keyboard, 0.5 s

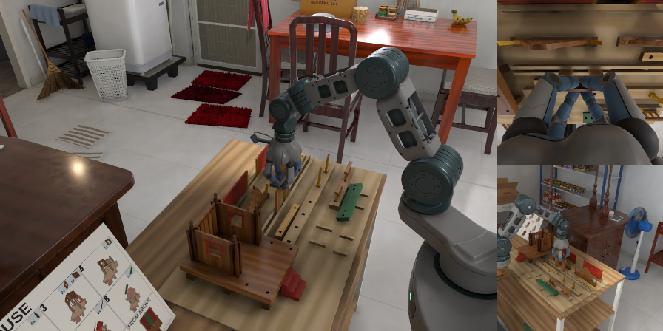R 91 755 999, 0 100 0, 94 0 33, 10, tips 0 -15 158, 16 0 158, 0 14 158, -14 0 158. Base. Camera 870, -1 57 82, 100 2 0

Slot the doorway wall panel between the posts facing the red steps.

> a1 r23 s2 x10 thumb 0 7 -5 index -11 0 -7 middle 0 -11 -7 ring 10 0 -7
